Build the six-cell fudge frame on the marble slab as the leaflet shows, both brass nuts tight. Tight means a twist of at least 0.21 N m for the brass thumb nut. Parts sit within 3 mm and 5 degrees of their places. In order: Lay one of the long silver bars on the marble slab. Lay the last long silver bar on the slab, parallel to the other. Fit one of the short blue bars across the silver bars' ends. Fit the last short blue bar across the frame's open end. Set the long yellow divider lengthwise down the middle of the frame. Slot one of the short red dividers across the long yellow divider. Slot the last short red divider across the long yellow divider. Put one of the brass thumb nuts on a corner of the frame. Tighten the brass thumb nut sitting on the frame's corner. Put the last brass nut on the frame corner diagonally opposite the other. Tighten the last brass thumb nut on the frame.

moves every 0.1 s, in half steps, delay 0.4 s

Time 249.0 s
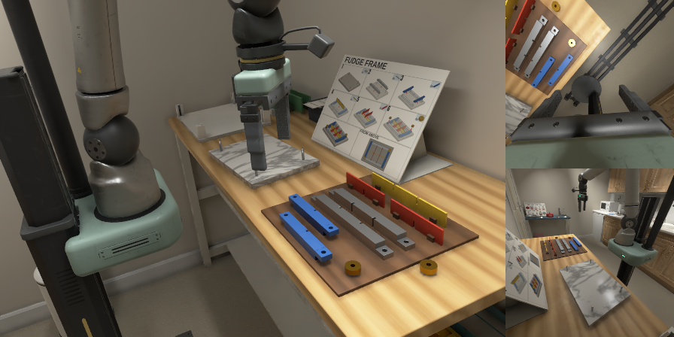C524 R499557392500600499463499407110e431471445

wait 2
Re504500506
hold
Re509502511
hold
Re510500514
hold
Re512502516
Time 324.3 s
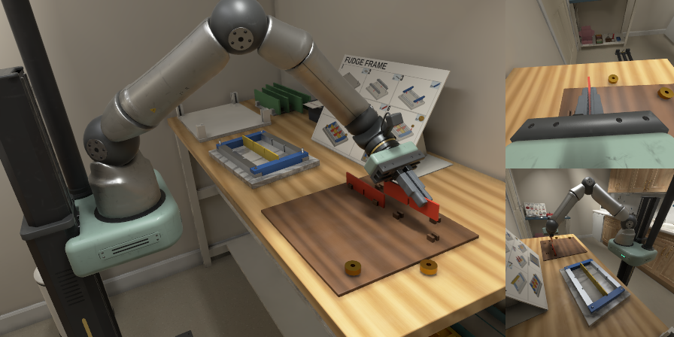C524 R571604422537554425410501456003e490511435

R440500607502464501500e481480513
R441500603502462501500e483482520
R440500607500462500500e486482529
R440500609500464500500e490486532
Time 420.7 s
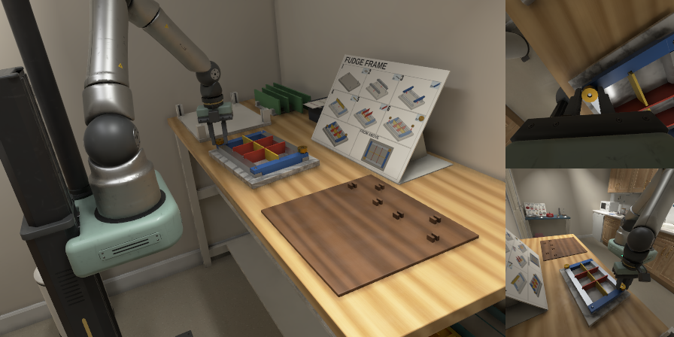C524 R459614560500600500599500489029e413491515

hold
R500500500500500500500
hold
R500500500500500500510
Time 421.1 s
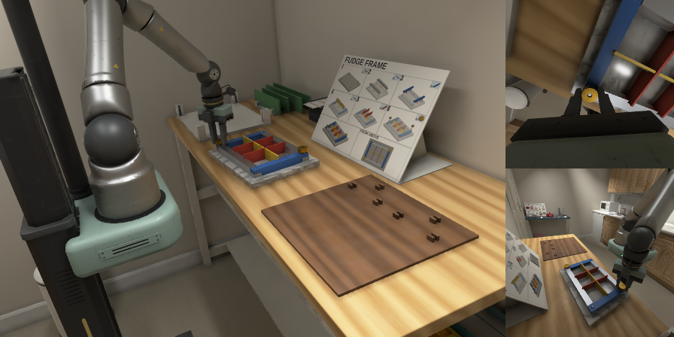C524 R459614560500600500582500442029e408494518

R500500500500500500509
hold
hold
R500500500500486500500
R500500500500462500500
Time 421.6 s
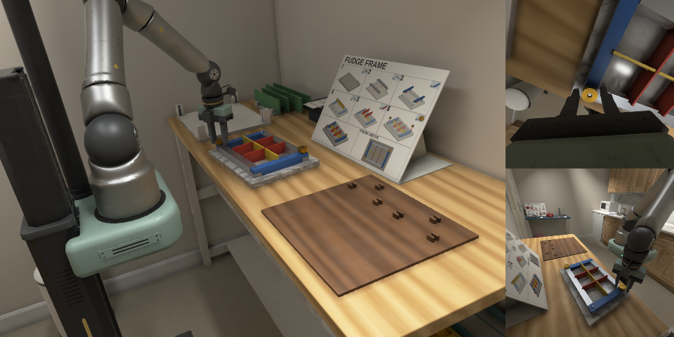C524 R459614560500600500581500442039e408494518

R500500500500436500500
R500500500500416500500
R500500500500404500500
R500500500500402500500
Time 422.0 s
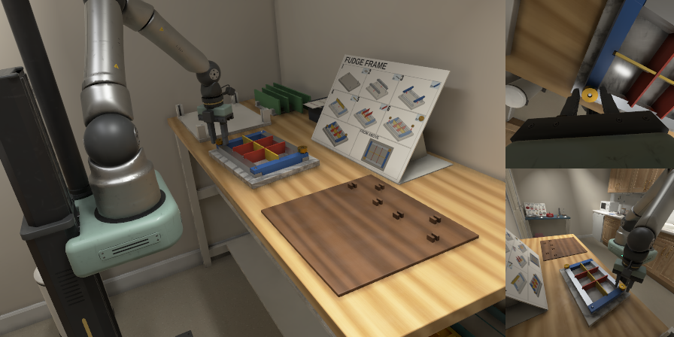C524 R459614560500600500586500449038e408494518

R500500500500402500500
R500500500500400500500
R501500498500400500500
R501500498500402500500
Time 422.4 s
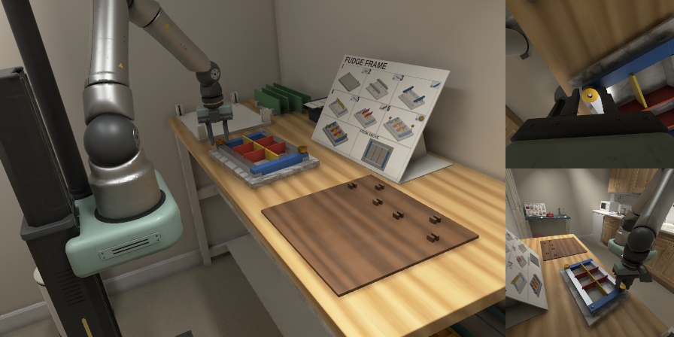C524 R459614560500600500599500512038e414491515

R500500500499402502500
R500500500499400502500
R500500500500400500500
R500500500500402500500
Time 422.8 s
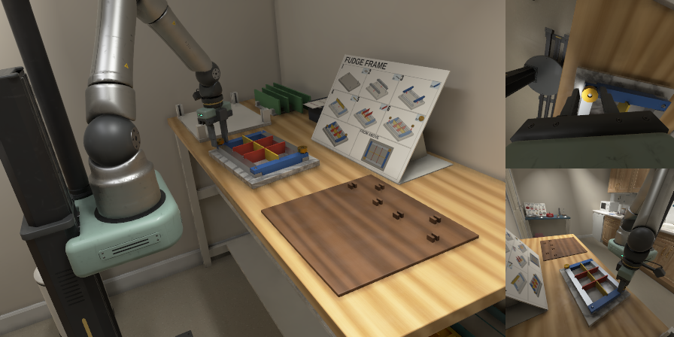C524 R459614560501600500563500577038e421489511

R500500500500402500500
R500500500500400500500
R500500500500410500500
R500500500500428500500
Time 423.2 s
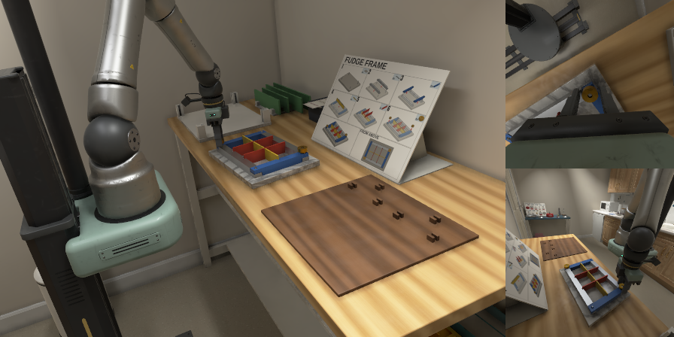C524 R459614560500600500483500598038e430487508

R500500500500452500500
R500500500499478502500
hold
hold
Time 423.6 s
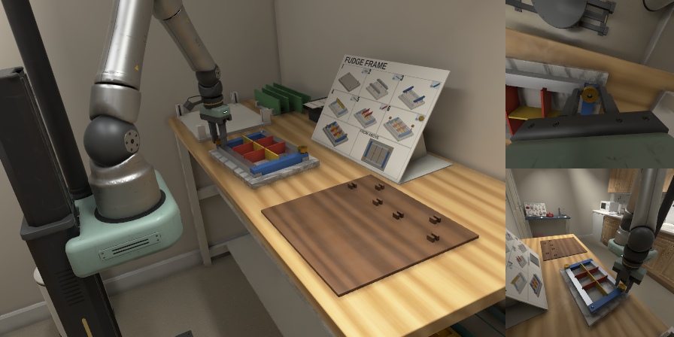C524 R459614560500600500429500570038e434487506

hold
R500500500500502500462
hold
hold
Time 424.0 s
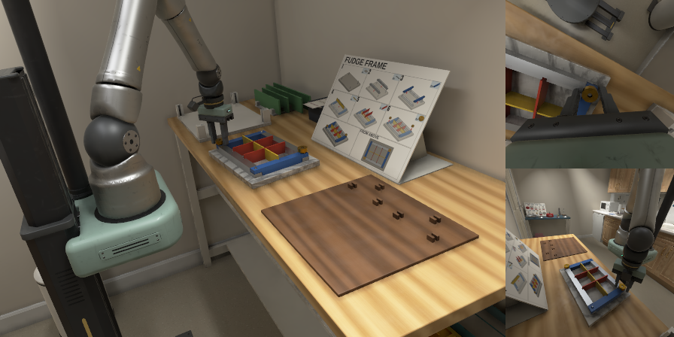C524 R459614560500600500419500558038e437487505

hold
R500500500500514500500
R500500500500538500500
R500500500500564500500
R500500500500588500500
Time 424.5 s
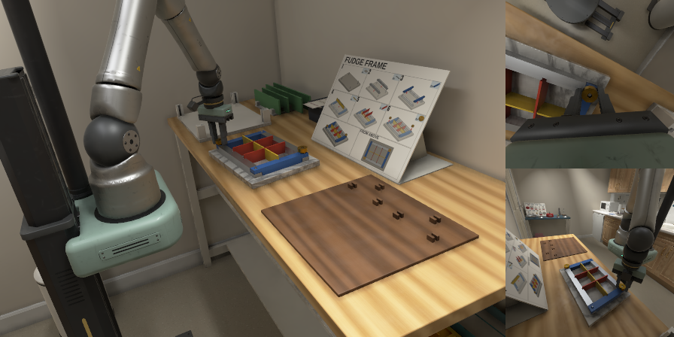C524 R459614560500600500419500559029e437487505

R500500500500600500500
R500500500500602500500
R500500500500602500500
R500500500498602499500e461506517
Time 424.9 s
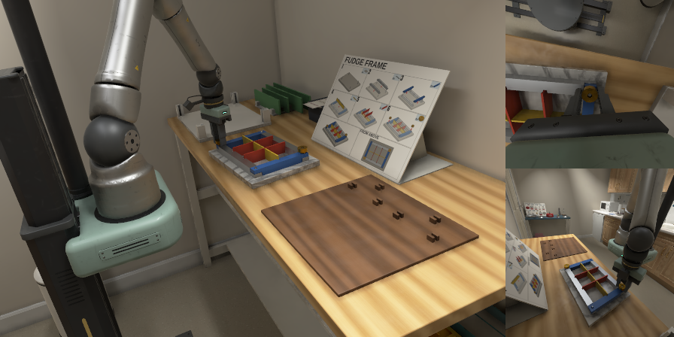C524 R459614560500600500446500584029e434487506

R500500500498602499500
R500500500500602500500
R500500500500594500500
R500500500500582500500
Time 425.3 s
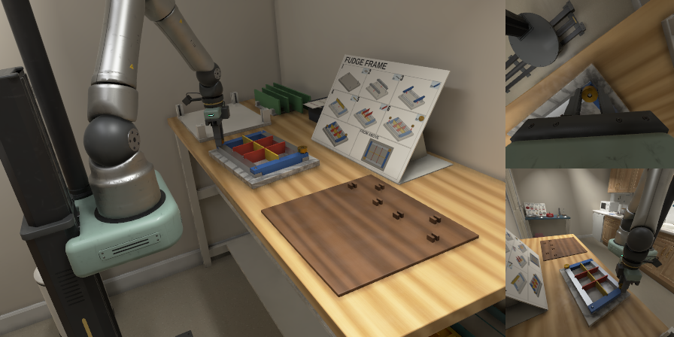C524 R459614560500600500521500598029e428487508

R500500500500570500500
R500500500500560500500
R500500500500552500500
R500500500500548500500
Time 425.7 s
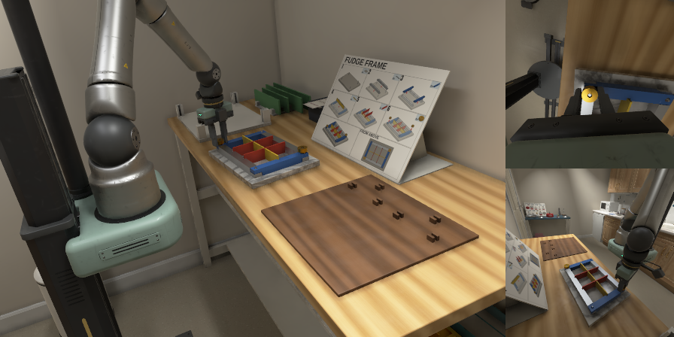C524 R459614560500600500582500558029e420489512

R500500500500546500500
R500500500498544499500
R500500500498540499500
R500500500500534500500
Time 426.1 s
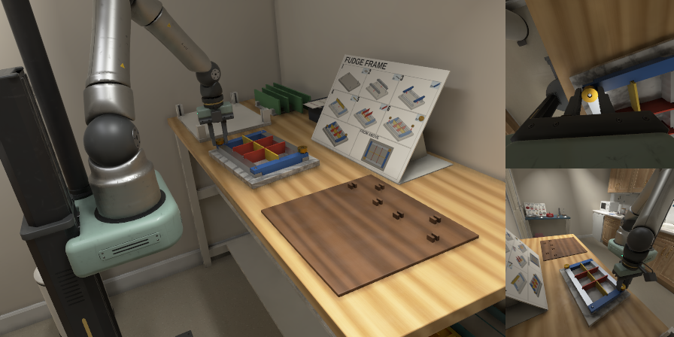C524 R459614560500600500599500517029e416490514

R500500500500524500500
hold
hold
R500500500500502500510
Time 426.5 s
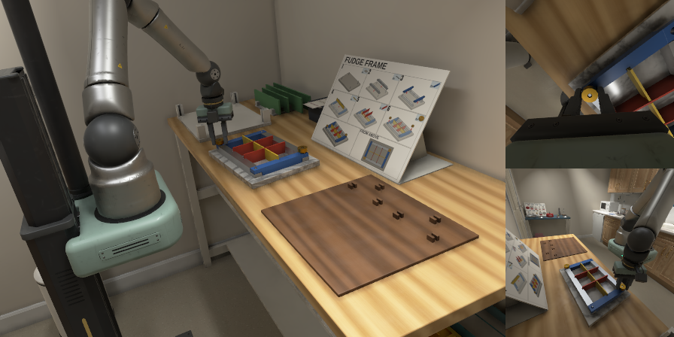C524 R459614560500600500599500485029e413492515

hold
hold
hold
hold
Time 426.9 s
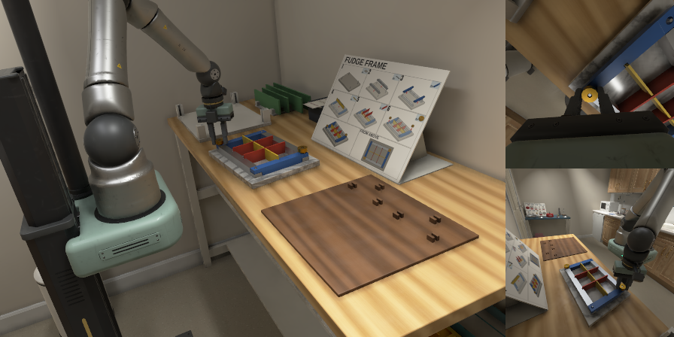C524 R459614560500600499598500478031e412492516

hold
R500500500500500500461
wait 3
R500500500500504500500
R500500500500512500500
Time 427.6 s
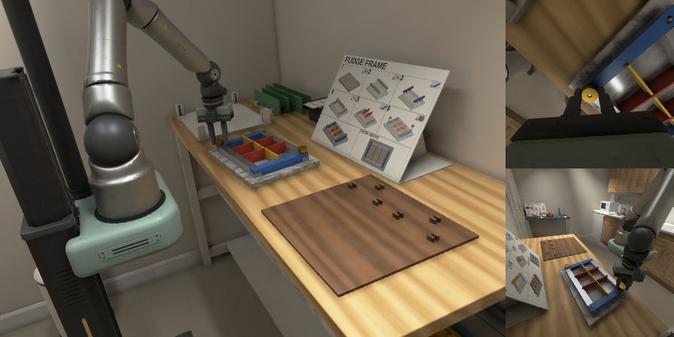C524 R459614560500600499597500477028e412492516

R500500500500522500500
R500500500500530500500
R500500500500534500500
R500500500500534500500
R501500498500532500500
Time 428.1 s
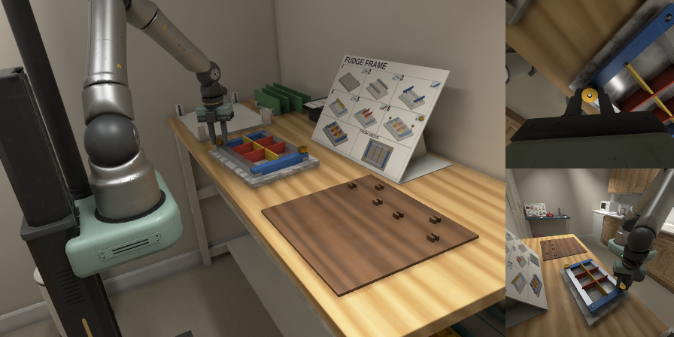C524 R459614560500600499597500474029e411492516

R500500500500526500500
R500500500500518500500
hold
hold
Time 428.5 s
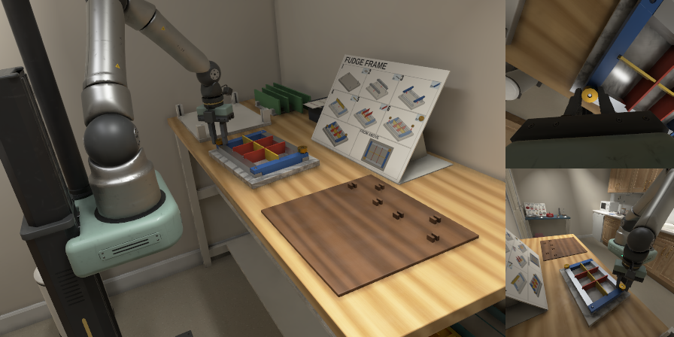C524 R459614560500600500588500453029e409493517

R500500500500502500510
R500500500500502500509
R500500500500500500500
hold
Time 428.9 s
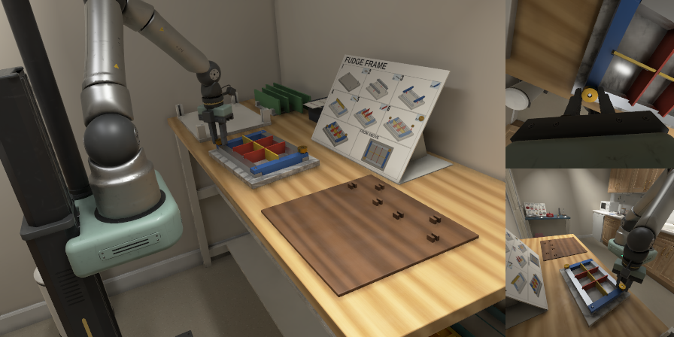C524 R459614560500600500581500442029e408494518

hold
hold
R500480500
R499458497500500500503
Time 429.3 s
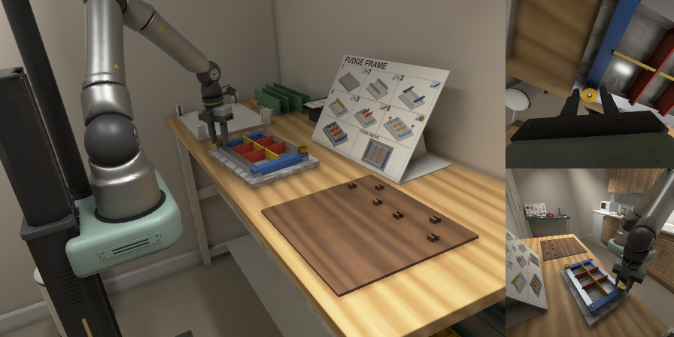C524 R459614560500600500581500442038e408494518

R498436493e482472465
R495420490500500500512e467472458
R489412475e458468447
R484414459500500500512e453468438
R482426452e453474443
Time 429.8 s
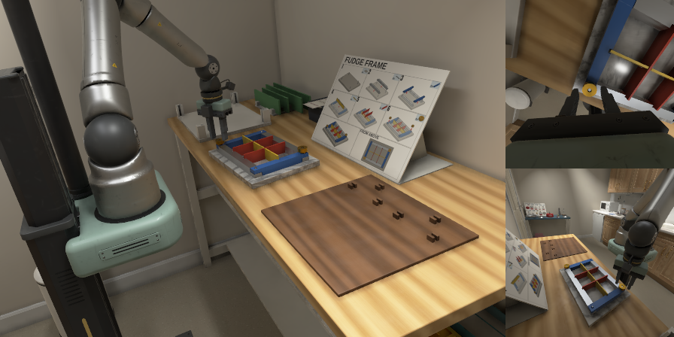C524 R459608560500600500581500441041e407491515

R483442457498500499505e457484452
R486460466e462494467
R491474476e470500484
R495488488e483502494
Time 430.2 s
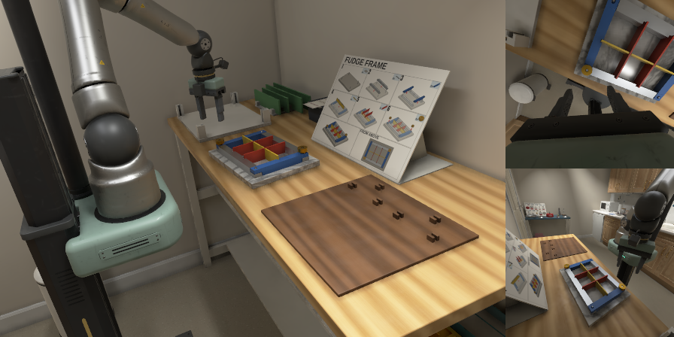C524 R456589553500600501581500442065e399484503

Re494502500
hold
hold
hold
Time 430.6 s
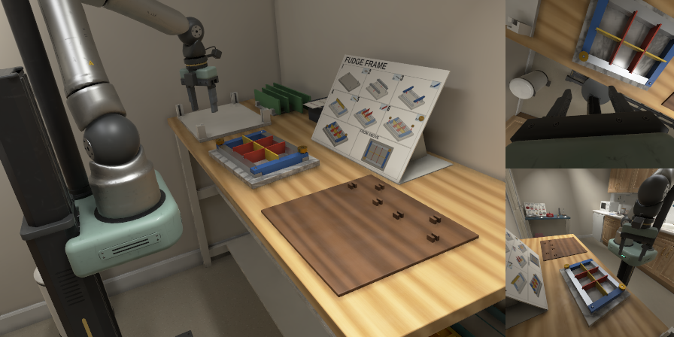C524 R453580547500600500581500442070e390482495

hold
hold
hold
hold
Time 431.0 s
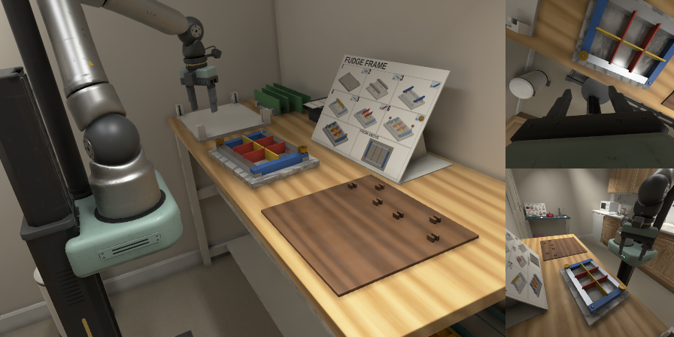C524 R453581546500600500581500441070e389482495

hold
hold
hold
hold
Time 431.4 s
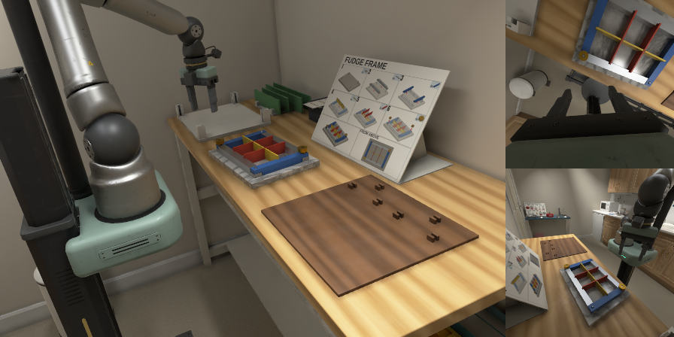C524 R453581546500600500581500441070e389482496

hold
hold
hold
hold
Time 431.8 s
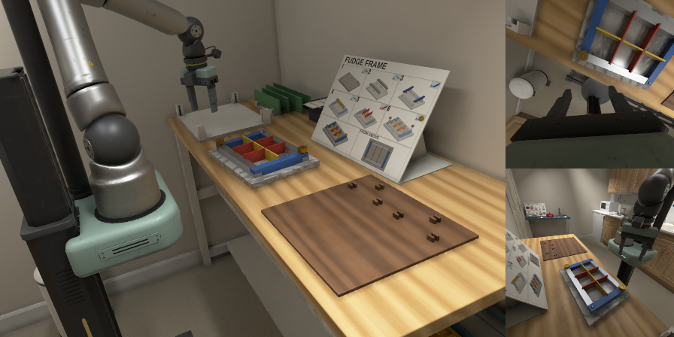C524 R453581546500600500581500441070e389482496

done
